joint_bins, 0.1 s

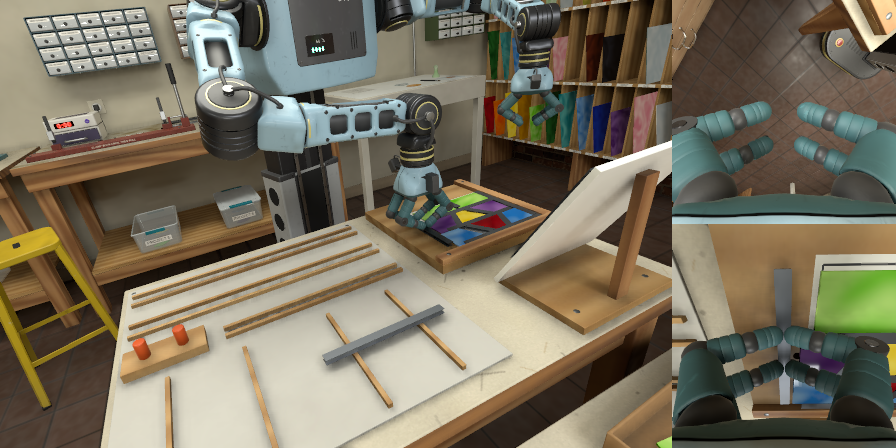R joints 54 28 -84 101 56 -85 -2, 391 -55 869, 0 0 -100, 25 97 0, 0, tips 19 -8 109, 19 8 109, -19 8 109, -19 -8 109. L joints 107 77 -124 118 -95 73 -109, 397 332 979, 0 0 -100, -86 -51 0, 20, tips 19 18 109, 19 -18 109, -19 -18 109, -19 18 109. Torso joints 794. Base. Camera 818 -554 1211, -74 52 -43, 62 77 -13

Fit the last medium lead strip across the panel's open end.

128 128 128 128 128 128 128 0 128 128 128 128 128 128 128 128 128 128 128 128 128 128 128 128 128 128 128 45 128 128 128 128 128 128 128 128 128 128 128 128 128 128 128 128
